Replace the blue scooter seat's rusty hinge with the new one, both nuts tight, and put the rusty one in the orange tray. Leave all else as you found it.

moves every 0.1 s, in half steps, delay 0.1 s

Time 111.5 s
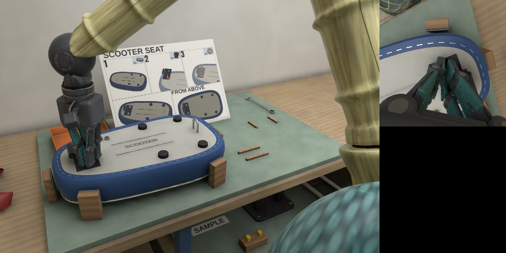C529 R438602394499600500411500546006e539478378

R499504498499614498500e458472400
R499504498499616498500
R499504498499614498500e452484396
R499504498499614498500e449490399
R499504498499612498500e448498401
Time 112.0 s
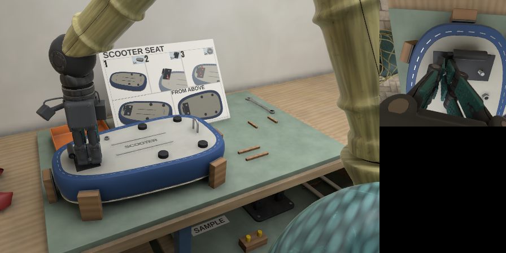C529 R438602394499600499501501600006e526472351

R499504498501576497500
R499504498501528497500
hold
hold
R499496498500482500510e497500492
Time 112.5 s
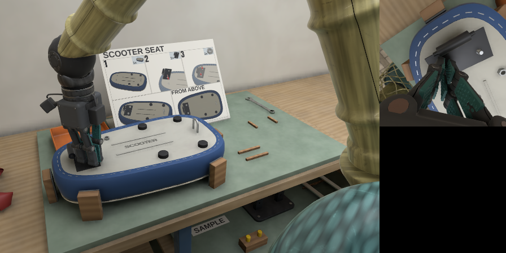C529 R438602394500600500535500594006e521473342

R500490500500460500509
R502488499502426499500
R504496501502396499500
R503500501500384500500
R500500500500382500500e551512609
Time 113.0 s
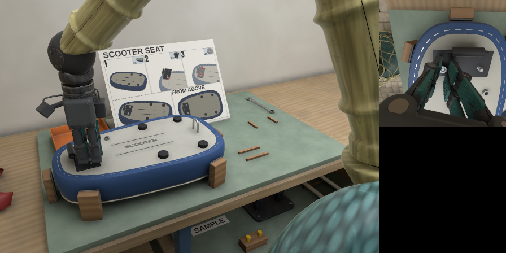C529 R438600394500600500461500592015e529472355

R500498500500384500500
R502500499500384500500e544526606
R499500498500384500500
R500500500500384500500e536540602
R500500500500382500500
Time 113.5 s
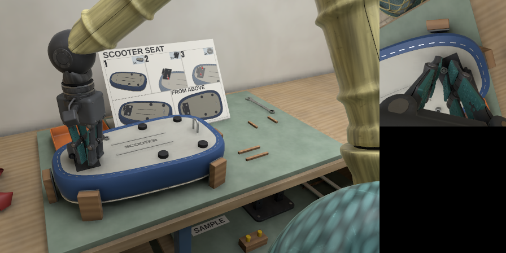C529 R438600394500600500400500505015e542480384

R500500500500382500500e529548594
R500500500501384502500
R500500500501384502500e522556583
R499500498502384499500
R500500500502384499500e513560570
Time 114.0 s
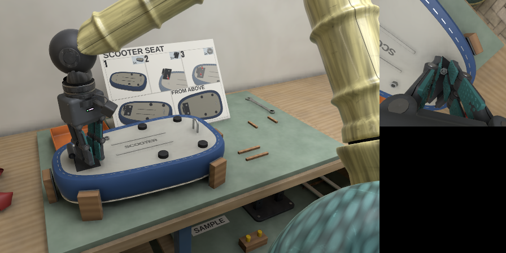C529 R438600394500600500452500412015e549494406

R499500498500386500500
R500500500500388500500e509558558
R500500500500388500500
R499500498502388499500e503552546
R500500500502390499500
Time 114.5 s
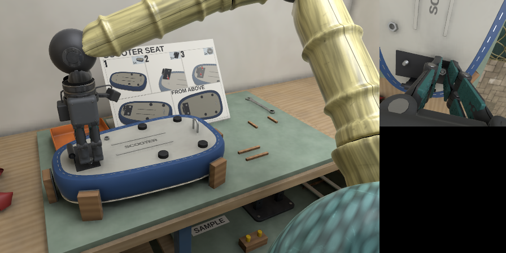C529 R438600394500600500555500417015e552509422

R500502500500392500500e500548538
R499500498500394500500
R497500497502394499500e495544529
R497504497502406499500
R497512499500434500500
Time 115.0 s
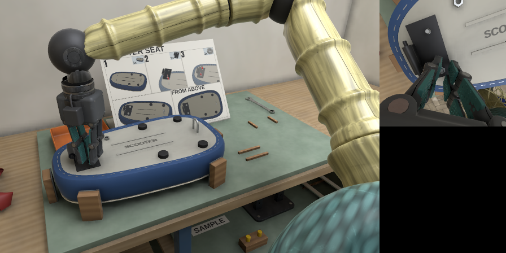C529 R438601393500600501600500500015e551521430

R499512498500462500500
R499506498500484500500
hold
R500500500
hold
R500500500500500500485
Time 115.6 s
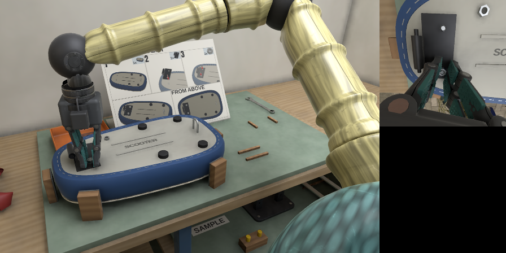C529 R438602393500600500598500518015e551523432

hold
hold
hold
R500500500500522500500e499498498
R500500500500564500500
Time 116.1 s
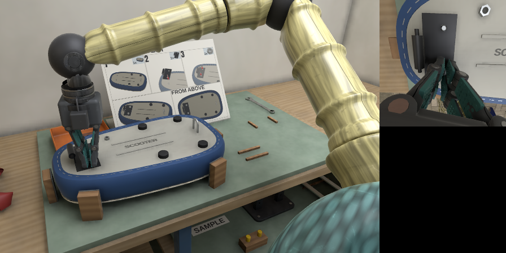C529 R438602393500600500599500511006e551523431

R500500500500596500500e501464477
R500500500500608500500
R500500500500610500500e500454468
R500500500499610498500
R500500500497608499500e498452463
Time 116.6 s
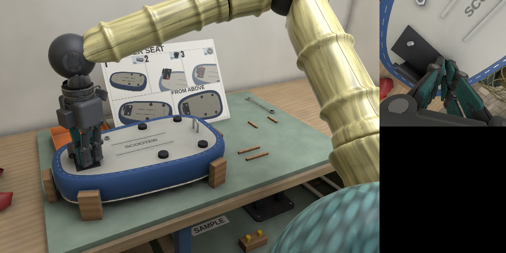C529 R438602393500600500564500423006e550511423

R500500500498608501500e497454461
R502500499500610500500
R500500500500612500500e493448448
R499500498499612498500
R499500498499612498500e485446437
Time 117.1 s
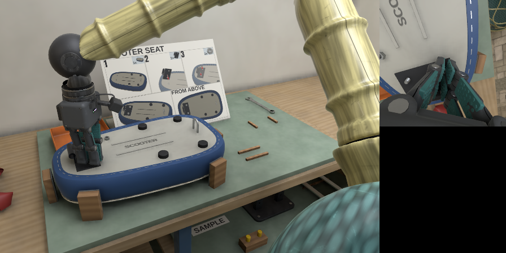C529 R438602394500600500465500406006e548498410

R499500498500614500500
R501502497500614500500e482446426
R501502497499614498500
R499502498497614499500e474452416
R499502498499614498500e471456413
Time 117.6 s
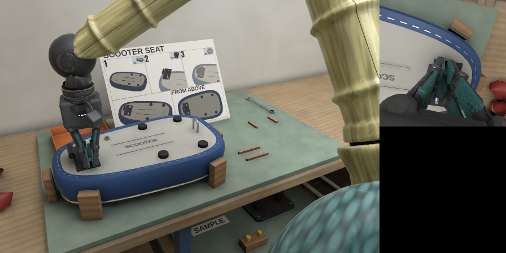C529 R438602394499600500401499488006e543483389

R499502498499614498500
R499502498499614498500e464464405
R499502498499614498500
R499502498499614498500e456476401
R499504498499612498500
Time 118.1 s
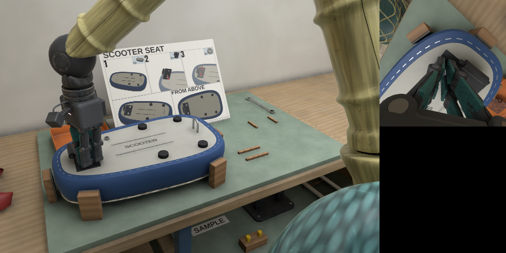C529 R438602394500600500444500583006e532474364

R499504498499612498500e451488398
R499504498499614498500
R500504500499606498500e451502405
R500504500501564497500
R500504500502522499500
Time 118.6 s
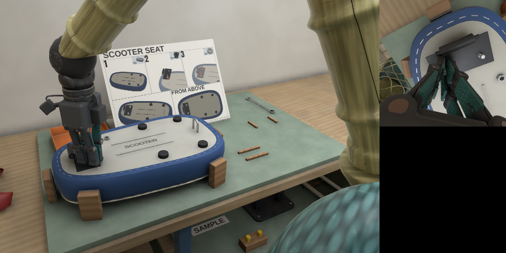C529 R438602394500600500533500594006e520473340

hold
hold
R500496500500480500510
R500488500500458500509
R502488499502426499500e538494563
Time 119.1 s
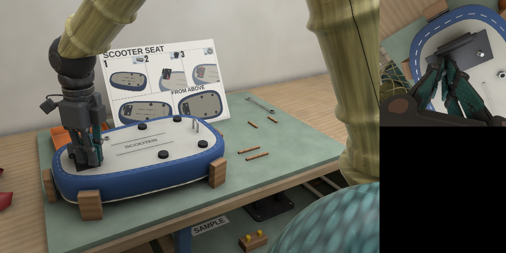C529 R438601394499600500521500598016e522472343

R504496499502398499500e549498591
R503500501500386500500
R503500501500382500500e548514606
R499498498500382500500
R500500500500384500500e544528606
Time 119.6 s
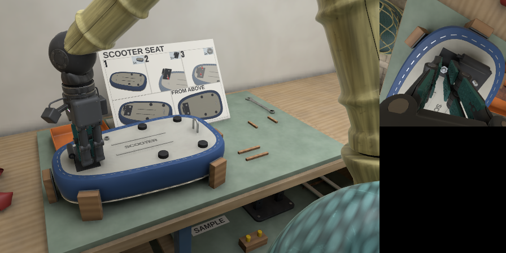C529 R438601394500600500425500566015e536475369

R500500500500384500500
R500498500501384502500e537540599
R499500498501384502500
R500500500500382500500e527552592
R500500500502382499500e523556589
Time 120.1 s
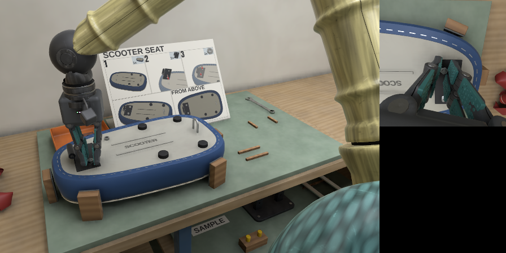C529 R438601394500600500408500461015e546486395

R500500500502384499500
R499500498500384500500e516558575
R499500498500384500500
R501502502500386500500e510558562
R499500498500388500500
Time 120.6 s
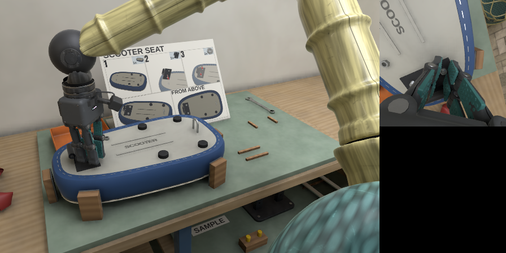C529 R439601394500600500494500400015e551502415

R499500498500388500500e504554551
R500500500502388499500
R500500500502390499500e503552541
R499500498500392500500
R497502499500394500500e499546534
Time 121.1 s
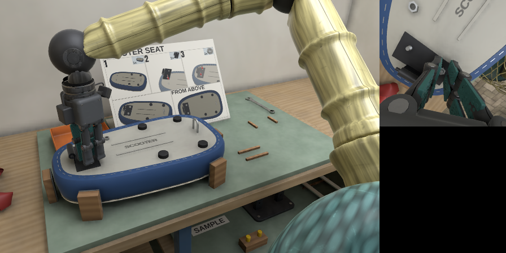C529 R438601393500600500584500446015e552516427

R497500499500394500500
R497504497500406500500e495538523
R497512497502434499500
R497512499500462500500
R499506498500484500500
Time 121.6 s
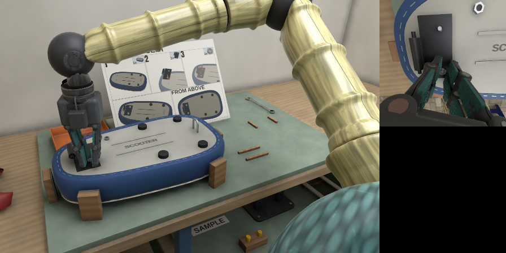C529 R438603393500600500599500517015e551524432

hold
hold
hold
R500500500500500500485
hold
hold
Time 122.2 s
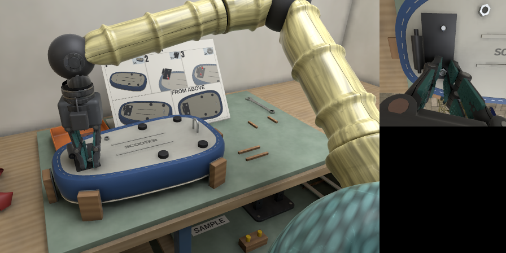C529 R438603393500600500598500518010e551524432

hold
R500500500500522500500e502496499
R500500500500564500500
R500500500500596500500e501464478
R500500500500608500500
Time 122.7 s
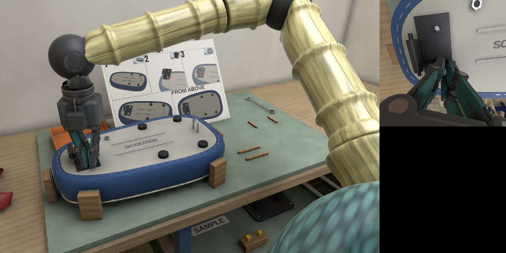C529 R438603393500600500599500486006e551520430

R500500500498610501500e500456468
R502500499500608500500
R502500499500608500500e498454463
R502500499499610498500
R500500500497610499500e494452456
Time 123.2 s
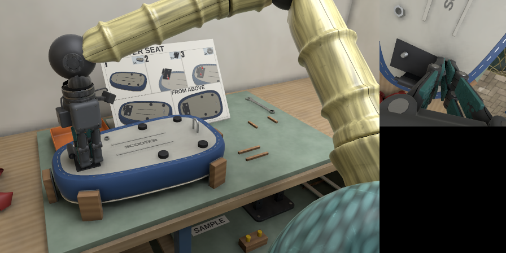C529 R438603393500600500537500407006e550507420

R500500500500610500500e493450454
R501500497500612500500
R501500497499614498500e488444439
R501500497499614498500
R500500500499614498500e482446426
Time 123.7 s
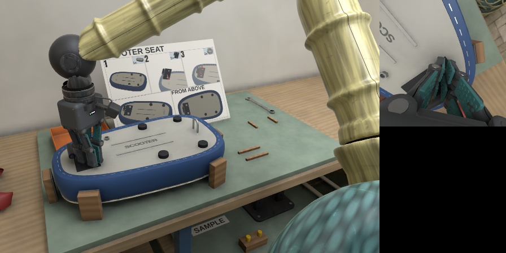C529 R438603393500600500436500423006e547492404

R500500500499614498500
R499502498499614498500e477450417
R499502498499614498500
R499502498499612498500e467456408
R499502498499612498500
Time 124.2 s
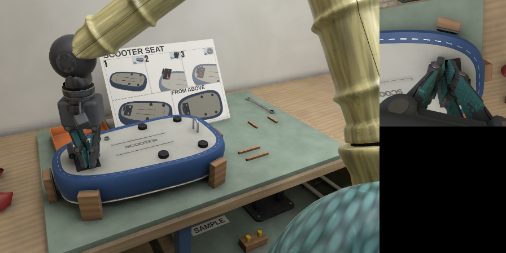C529 R438603394499600499402500521006e540479382

R499502498499614498500e461468401
R499502498501614497500
R500502500499614498500e455480397
R500502500499614498500e453488402
R500504500501614497500e449494399
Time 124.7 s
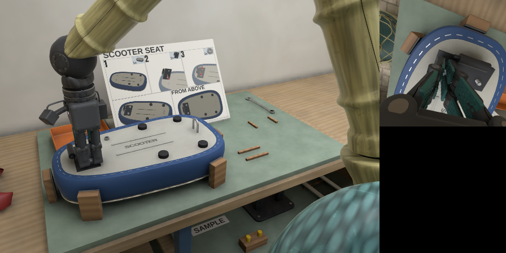C529 R438603394499600499474501596006e528473355

R500504500501606497500
R500504500501564497500
R500502500501522497500
hold
hold
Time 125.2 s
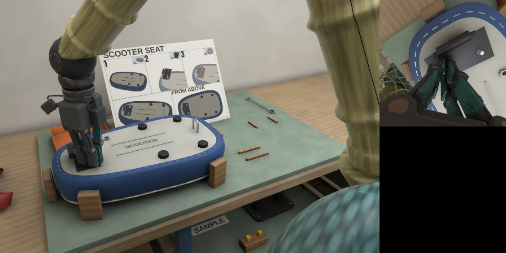C529 R438603394499600500535500594006e521473341

R500496500500480500510
R500488500500458500509
R502488499502426499500e540496563
R504494499502398499500e550500593
R503500503500386500500
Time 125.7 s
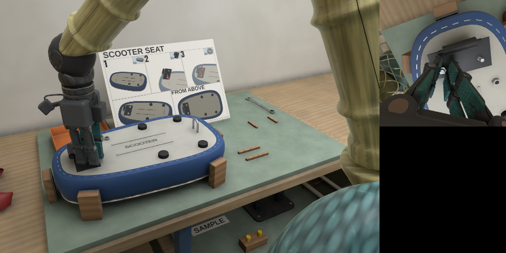C529 R438601393500600501494499600015e529472354

R501500502500382500500e548516604
R499498498500382500500
R499498498501384502500e543530604
R500500500500384500500
R500500500500384500500e533542599
